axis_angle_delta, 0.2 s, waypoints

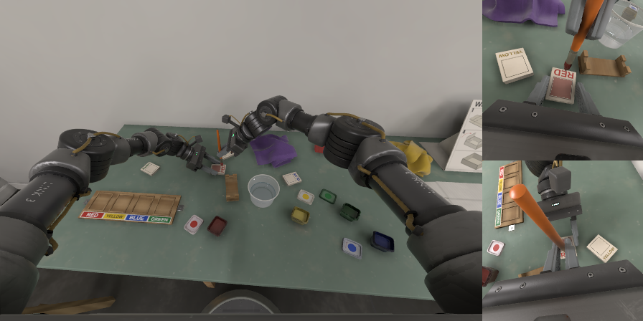R 645 82 113, 5 68 -73, 100 -7 0, 10. L 647 113 21, -5 -78 -62, -100 7 0, 51. Base. Head 0 48. Camera 129 -1 642, 67 0 -74, 0 -100 0

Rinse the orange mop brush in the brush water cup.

right position: 0.0 -0.4 0.6; gripper: 0.0
left position: 0.0 0.3 0.5; gripper: 4.1
base: 0.0 0.0 0.0
